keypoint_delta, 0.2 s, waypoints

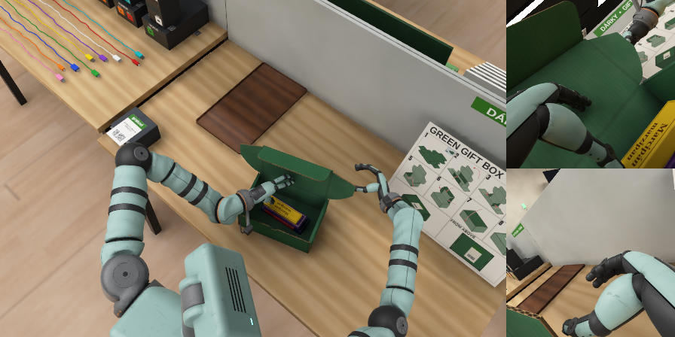R 288 1195 702, -88 27 40, 41 0 91, 56, tips 13 5 104, 18 73 106, 4 73 105. L 72 1252 684, 58 72 37, -61 69 -39, 81, tips 14 8 102, 18 -88 105, 3 -90 105. Base. Camera 1356, -1 85 52, 100 1 0

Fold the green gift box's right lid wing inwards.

R499501501499501495502502504t500500500i500500500m500500500 L500504500501500500500499501t502506498i500498500m499499500 B500500500
